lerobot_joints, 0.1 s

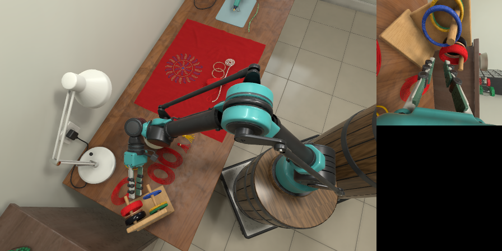R joints 32 44 139 65 99 21, 863 -181 102, 34 84 -42, 54 19 82, 25. Camera 660 -45 967, -9 -36 -93, -94 33 -3
{"j1.pos": 32.1, "j2.pos": 44.1, "j3.pos": 139.4, "j4.pos": 64.9, "j5.pos": 99.1, "j6.pos": 21.5, "grip.pos": 22}

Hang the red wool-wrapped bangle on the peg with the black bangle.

{"j1.pos": 33.4, "j2.pos": 44.1, "j3.pos": 138.2, "j4.pos": 64.8, "j5.pos": 100.2, "j6.pos": 20.9, "grip.pos": 22}
